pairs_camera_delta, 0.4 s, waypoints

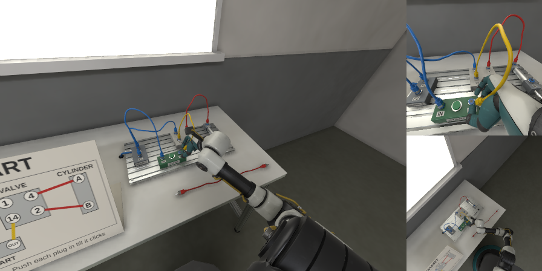R -96 69 684, -66 59 47, -4 -65 76, 13, tips 17 27 107, 18 67 108, 6 43 75, -10 40 66, -21 39 59. Base. Head -41 36. Camera 565, 7 -76 -65

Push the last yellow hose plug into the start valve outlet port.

position x=+2 y=-2 z=-1 rotation rx=+0.1 ry=-0.1 rz=+0.0 grip=-7 thumb thumb_x=+0 thumb_y=+5 thumb_z=+0 index index_x=+0 index_y=-5 index_z=+0 middle middle_x=+0 middle_y=+0 middle_z=+0 ring ring_x=+0 ring_y=+0 ring_z=+0 little little_x=-1 little_y=+0 little_z=+0 | base forward=+0 left=+0 turn_left=+0.0
